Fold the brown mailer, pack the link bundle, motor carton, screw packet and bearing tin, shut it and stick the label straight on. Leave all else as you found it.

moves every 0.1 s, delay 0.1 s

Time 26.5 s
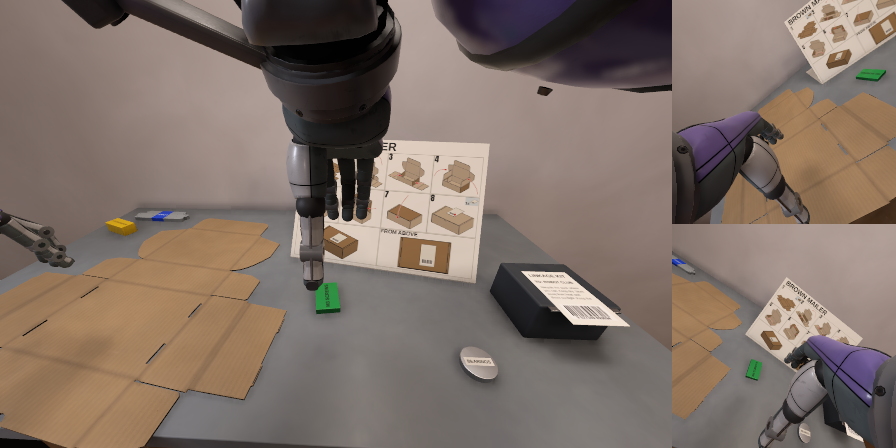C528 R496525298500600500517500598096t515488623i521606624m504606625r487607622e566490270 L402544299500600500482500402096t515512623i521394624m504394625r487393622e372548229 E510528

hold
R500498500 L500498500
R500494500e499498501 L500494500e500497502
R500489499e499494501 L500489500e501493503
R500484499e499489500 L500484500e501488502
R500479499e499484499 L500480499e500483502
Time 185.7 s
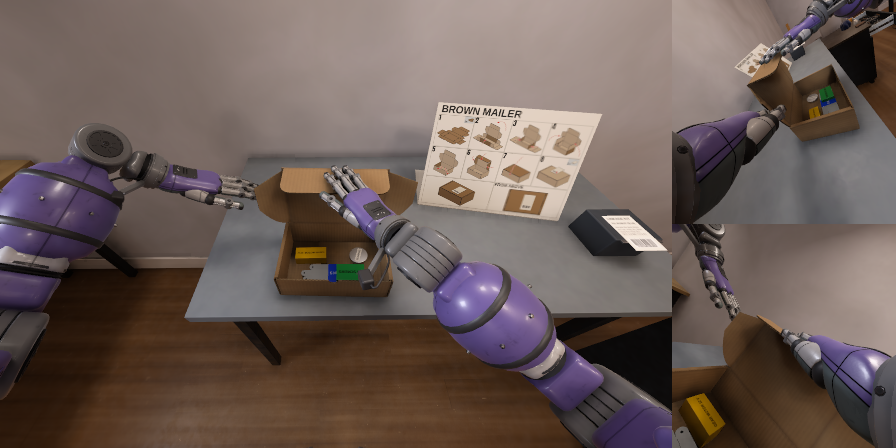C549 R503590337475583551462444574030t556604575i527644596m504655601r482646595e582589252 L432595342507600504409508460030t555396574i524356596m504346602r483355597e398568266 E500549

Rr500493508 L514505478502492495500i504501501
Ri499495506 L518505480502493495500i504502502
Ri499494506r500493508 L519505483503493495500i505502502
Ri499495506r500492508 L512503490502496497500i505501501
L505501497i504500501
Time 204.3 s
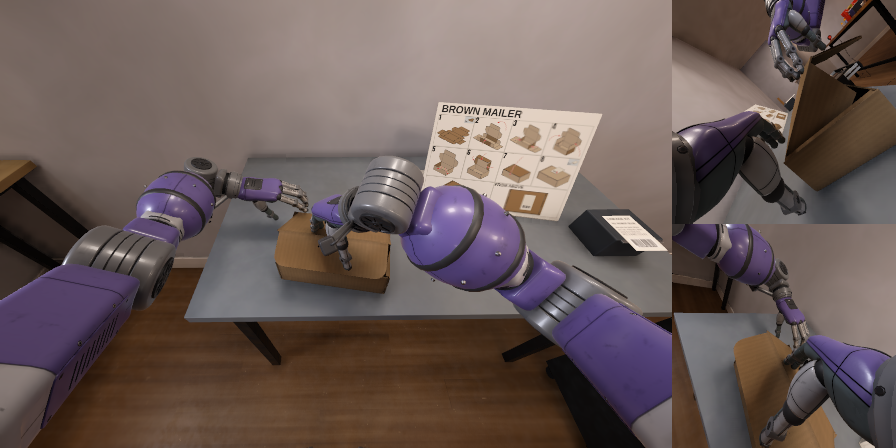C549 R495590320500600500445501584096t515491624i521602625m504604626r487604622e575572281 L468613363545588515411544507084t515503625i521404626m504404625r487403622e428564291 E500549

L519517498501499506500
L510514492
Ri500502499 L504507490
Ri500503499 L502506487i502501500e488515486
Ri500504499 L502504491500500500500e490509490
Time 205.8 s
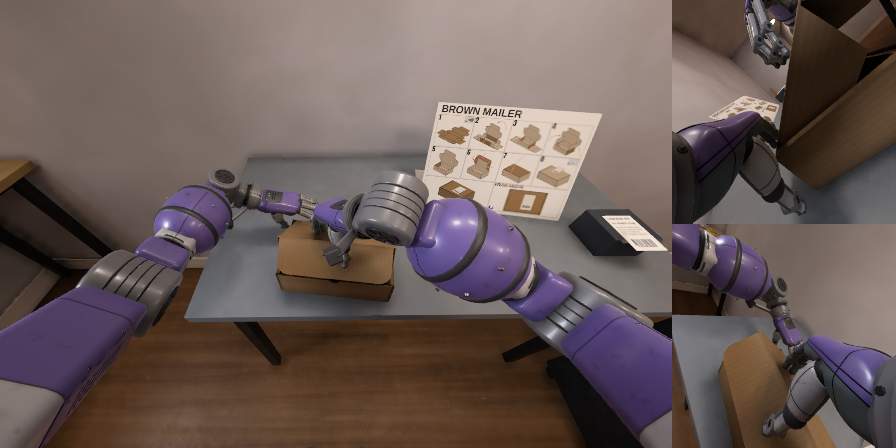C549 R495592321496600506445493583078t515499624i521593625m504591625r487592622e577574278 L475620359538591516408538506083t515503625i521404625m504404625r487403622e428571286 E500549

R501507503507500504500
R500506503507500504500t500510501i500496501m500498500r500494500
R501507503507500504500t499505500i499498500
R501508503506500504500
R501508504505500504500t500506500
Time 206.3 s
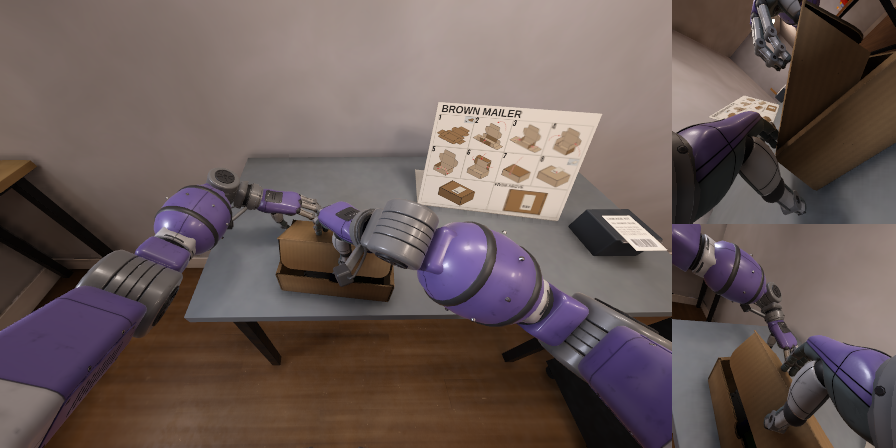C549 R495594323488598518446478582067t516505625i521587626m504587626r487585622e581577272 L475620359538591516408538506084t515503625i521404625m504404625r487403622e428571286 E500549

R500508504504500503500t499499500i500503500m500502500r500505500
R500509504504500502500
R500509503504500502500
R501506502t497503500
Rt496505500
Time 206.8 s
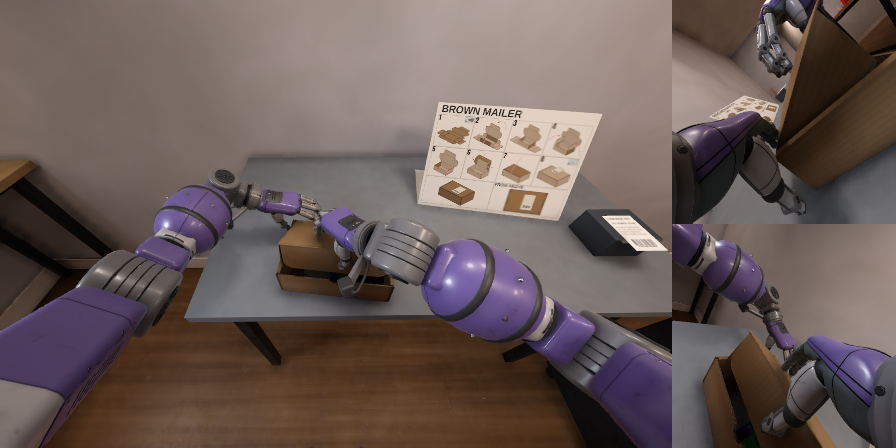C549 R495598324484596524448471580074t518500624i521589626m504589625r487590622e584580267 L475620359538591516408538506084t515503625i521404625m504404625r487403622e428571286 E500549

R500500500500500500500 L500500500500500500500
Rt495506500
Rt495506500 Li502499500
Rt496506500
Rt496507500
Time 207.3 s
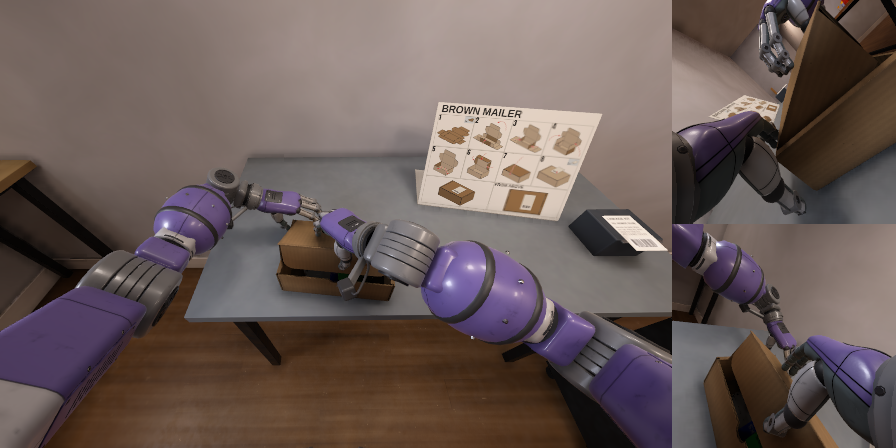C549 R495598324484596524448471580072t515502624i521589626m504589625r487590622e584580266 L475620359538591516408538505084t515503625i521404625m504404625r487403622e428571286 E500549

hold
R501505504501500501500t497507500
R502510506503500501500
R503513505503500501500t498507501
R502512501502500501500
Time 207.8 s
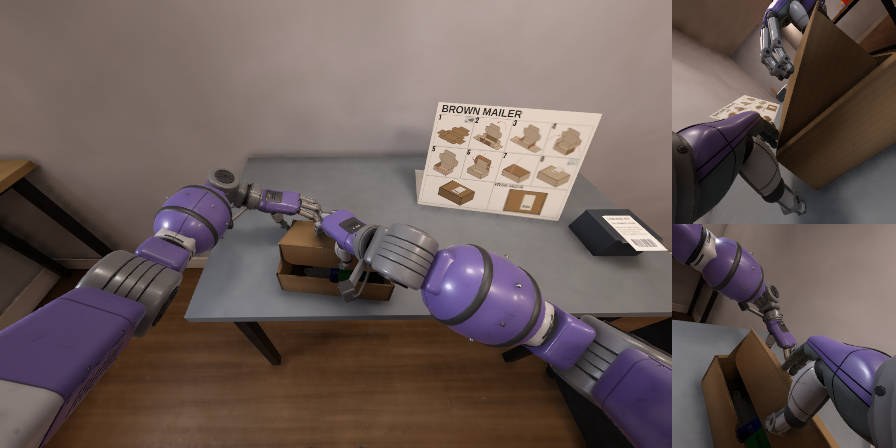C549 R495600325483595526448469579070t514504624i521590626m504589625r487590622e584581265 L475620359538591516408538505084t515503625i521403625m504404625r487403622e428571286 E500549

R501511498
R500511496i501499499 Li501500500
R500509497
Ri501497500
Rt498504500i501496501
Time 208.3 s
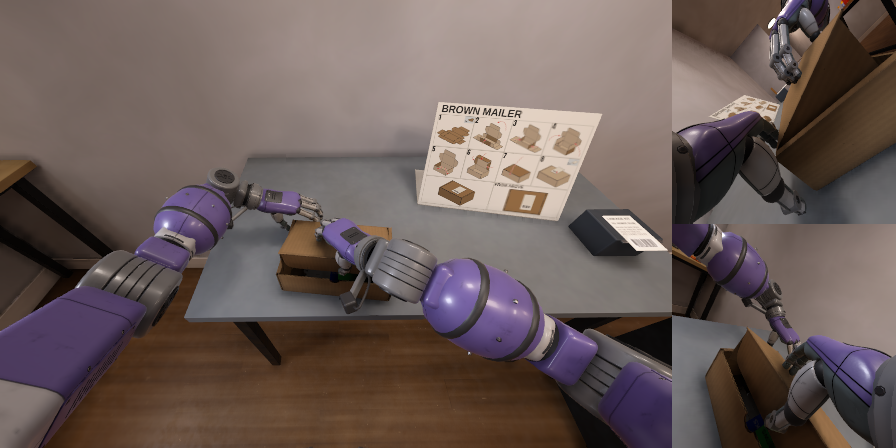C549 R496604323482594528448467579070t515506625i521592625m504590625r487590622e585583261 L475620359538591516408538505084t515503625i521404625m504404625r487403622e428571286 E500549

Ri501495501
Rt498502500i501496501m500501500r500502500
R501503497498499498500t498495500i501502501m500508500r500507500
R503503492497499498500t498491500i501505501m500509500r500509500
R503505490497500498500t497491499i501505500
R502508492497500498500t496494499i501502500
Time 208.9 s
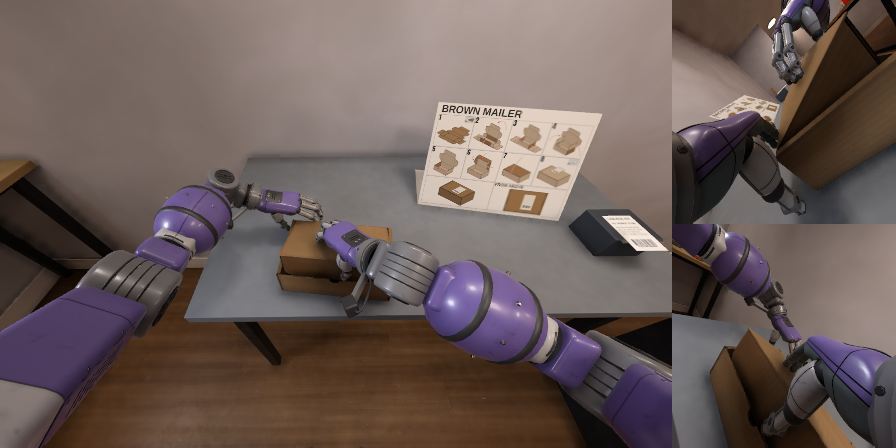C549 R496604321483595526448469580086t516497625i521598625m504597626r487598622e585582261 L475620359538591516408538505084t515503625i521404625m504404625r487403622e428571285 E500549

R501509493496499497500t497497499
R501510494495499497500t501500500
R501510495495500497500t502501500i500496501m500499500 Li501500499
R501509496496500497500i500495501m500498500
R501508497496500497500t501501500
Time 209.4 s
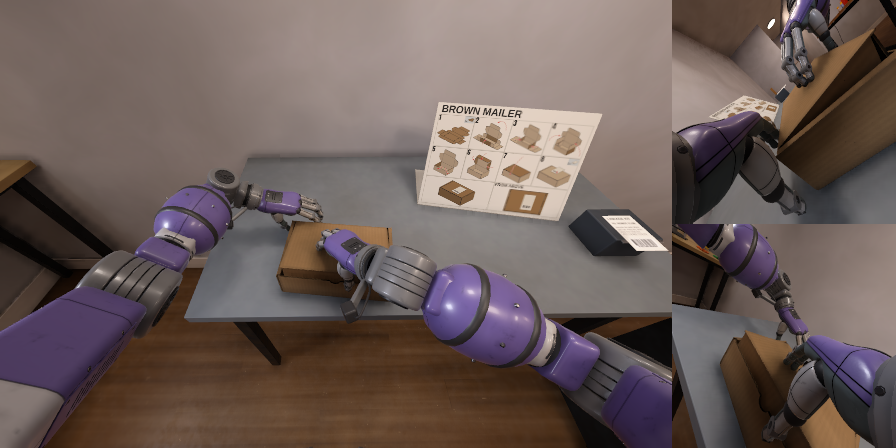C549 R497608318487597520447476581091t514495624i522601625m504601625r487599622e585583260 L475620359538591516408538506084t515503625i522404625m504404625r487403622e428571285 E500549

R501507498495500497500i500495501m500496500 Li500499500
R500506499496500497500i500496501
R500506499m500495500 Li499500501
R500506499
Rm501495501
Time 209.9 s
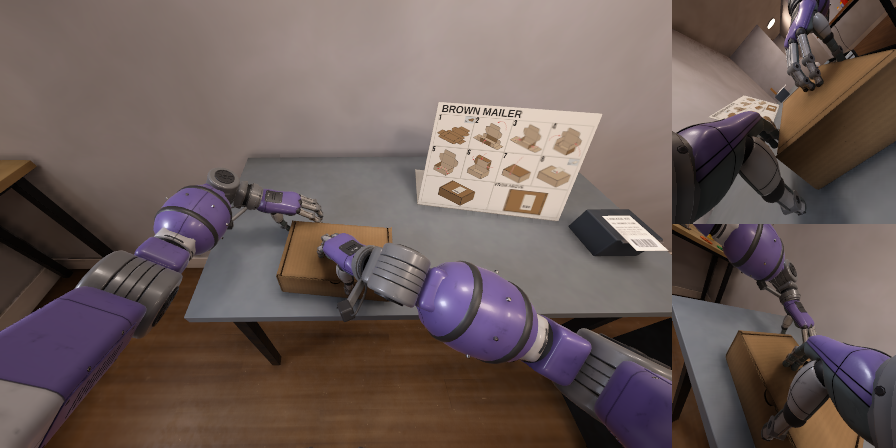C549 R497611317491598515446482582088t514496624i521597626m504599625r487599622e584583262 L475620359538591516408538506084t515503625i522403625m504404625r487403622e428571285 E500549

hold
Ri499499500
Ri499500500
Ri500502500
R500495497t500506500i500496499m500493500r500496500 L497495506
R500481494t500512500i500490499m500488500r500490500 L493485516
R500472494500499501500t500512500i500490500m500488500r500489500 L490479524502498500500
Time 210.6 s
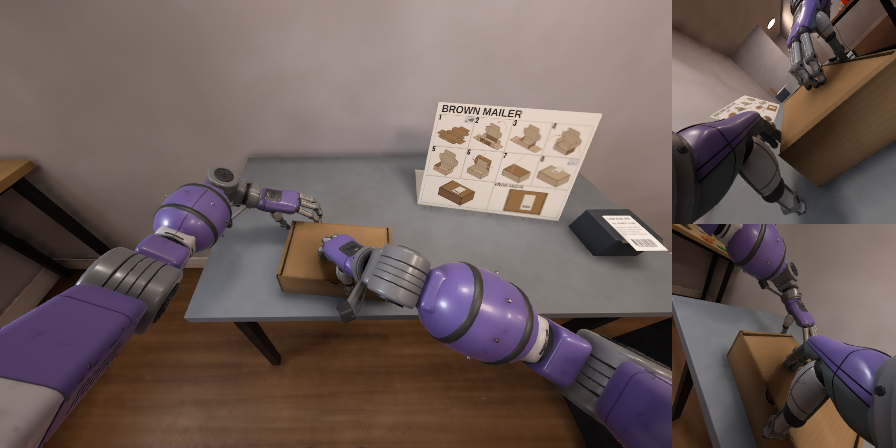C549 R497610316491598515446483582079t515499624i521594626m504594625r487597622e584583261 L474618361538591516408538506084t515503625i521404626m504404625r487403622e429571286 E500549

R502475497t500512500i500489500m500488500r500489499e505490509 L491482525504493501500
R509483506499496502500t500512500i500487500m500488500r500489500 L490485522505488502500
R519489518496493503500t500511500i500488500m500488500r500488500 L489485516506485502500
R528493530495491505500t500510500i500488500m500488500r500488500 L483478510504482501500
R534495536494490506500t500509500i500495500m500495500r500488500 L477463504499479499500
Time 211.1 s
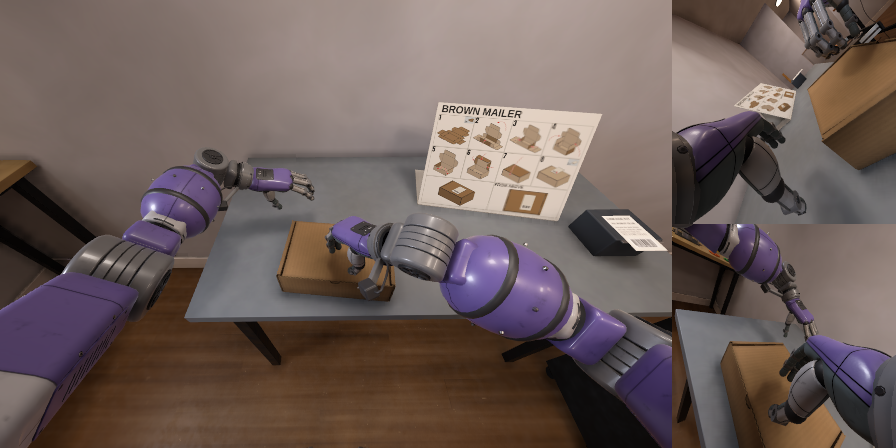C549 R503600320486598511441483579041t515518624i521574625m504574625r487577622e589576265 L468609372532590529407536491084t515503625i521404626m504404625r487403622e427567289 E500549

R529497531496492506500t500502500i500495500m500495500r500495500 L471450499495476497500
R515498516t500503500i500497500r500496500 L471445493491476496500
Rm500499500 L474444488490476495500
Rt501512497i500493498m500497499 L475442485490476495500
Rt500502500i500499500m500499500 L479444481490476495500e468481487
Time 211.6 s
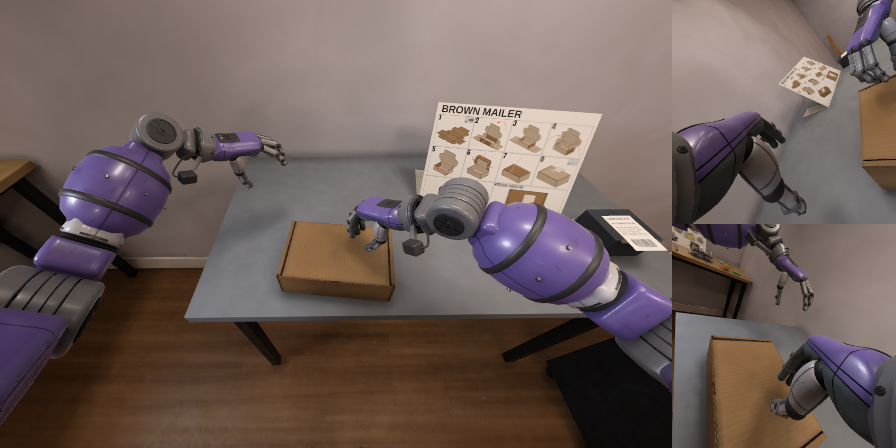C549 R512599330479598505435482574027t515525624i521567625m504568625r487568622e598567266 L453582370523592530422536449084t515503625i521404626m504404625r487403622e408567278 E500549

Rt501507498i500496499m500497499 L481441478491475495500
Rt500496501i500503501m500501500 L484443474493474496500
L489445471495473497500
L495451469496472499500
L501461471498473501500
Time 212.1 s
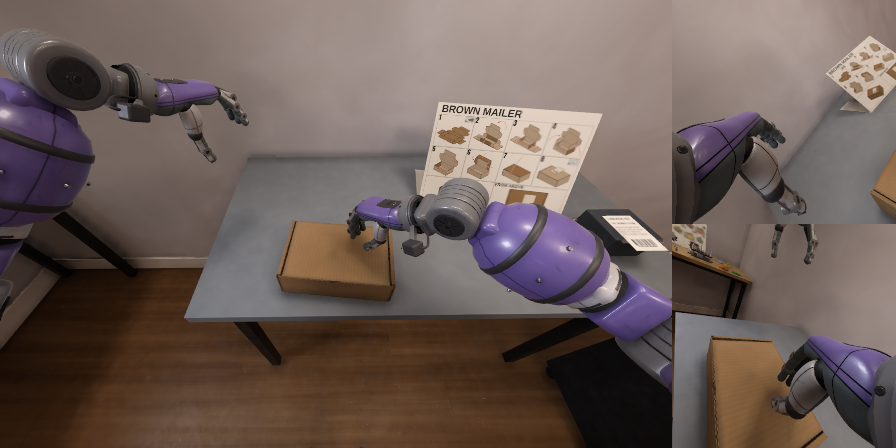C549 R512599330479598505435482574024t515527624i521567625m504567625r487568622e598568266 L445552356515595528458532415084t515503625i521404626m504404625r487403622e394556271 E500549

L503475478500479501500
L502490490
L500499498499498500500
hold
hold
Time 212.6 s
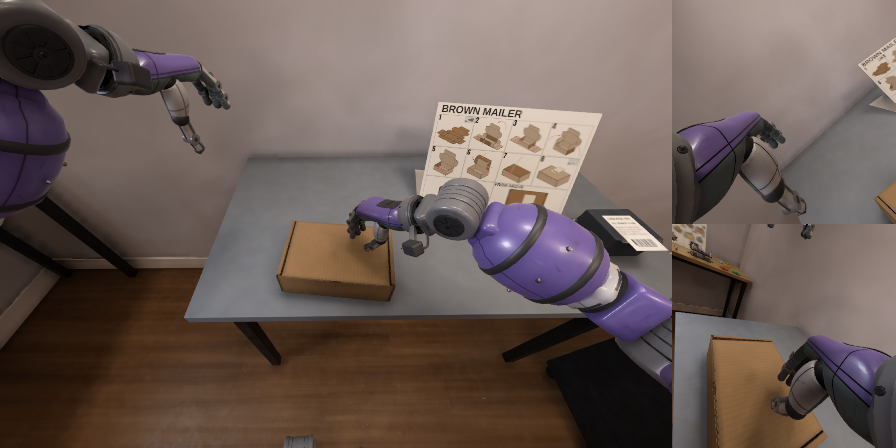C549 R512599329480598505435483574025t515527624i521567625m504567625r487568622e598568266 L445543349507595530479531407084t515503625i521404626m504404625r487403622e392551273 E500549

hold
B500498500
B500494500
B500491500
B500489500
B499486501
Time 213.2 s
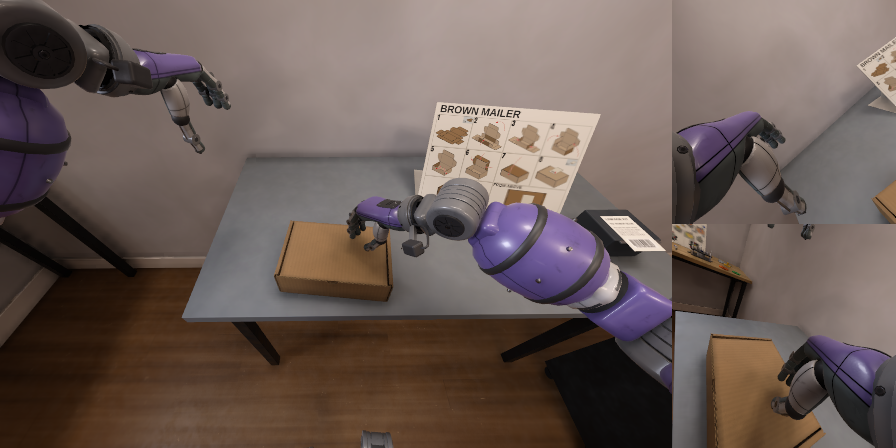C549 R512599330480598505435483574025t515527624i521567625m504567625r487568622e598568266 L445543349507595530479531407084t515503625i521404626m504404625r487403622e392551273 E500549

B499483501
B499480501
B500478500
B500476500
B499474501
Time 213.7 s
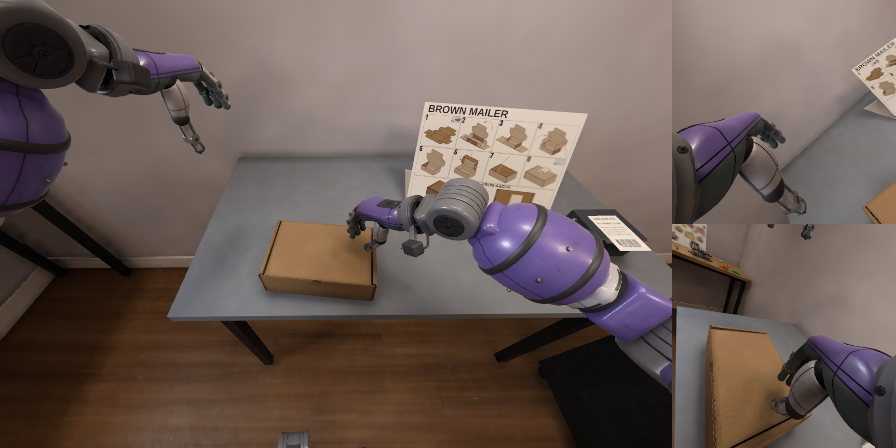C549 R512599330480598505435482574025t515527624i521567625m504567625r487568622e597568266 L445543349507595530479531407084t515503625i521404626m504404625r487403622e392551273 E500549

B499472501
B499470501
B499468501
L501500501 B499465501
B499464501
